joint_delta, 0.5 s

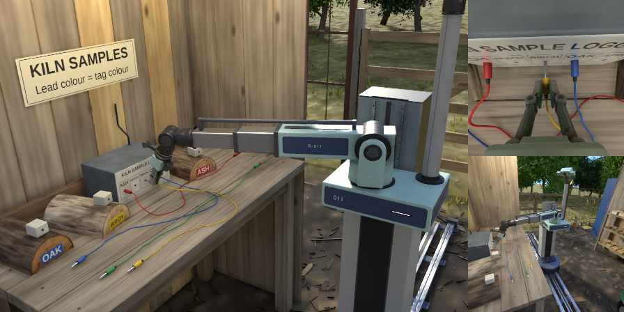R joints 72 88 125 140 -9 -62 19, 273 -795 933, 1 -46 -89, -100 -2 0, 13. Torso joints 671. Base. Camera 1427 409 1680, -76 -53 -37, -56 83 -4

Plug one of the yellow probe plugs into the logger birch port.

R507500516516504501492487
